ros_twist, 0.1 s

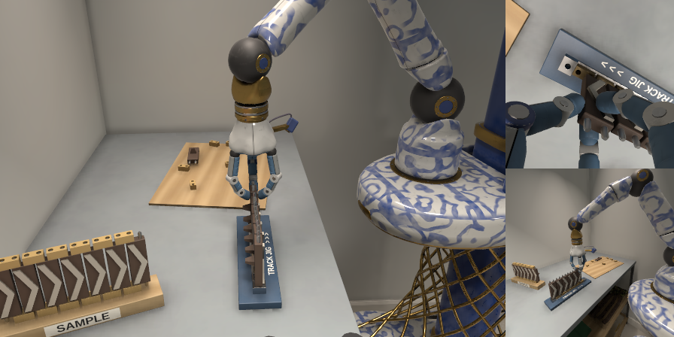R 498 92 959, -2 0 -100, 19 98 0, 14, tips 0 -14 145, 13 7 146, -14 7 146. Base. Camera 678 843 1375, -21 -88 -43, -97 24 -1

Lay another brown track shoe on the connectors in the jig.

twist: {linear: {x: -0.005, y: 0.002, z: -0.008}, angular: {x: 0.00, y: 0.00, z: 0.00}}
gripper: {position: 0.000}
thumb: {thumb_x: 0.000, thumb_y: 0.000, thumb_z: 0.000}
index: {index_x: 0.000, index_y: 0.000, index_z: 0.000}
middle: {middle_x: 0.000, middle_y: 0.000, middle_z: 0.000}
cmd_vel: {linear: {x: 0.000, y: 0.000}, angular: {z: 0.00}}
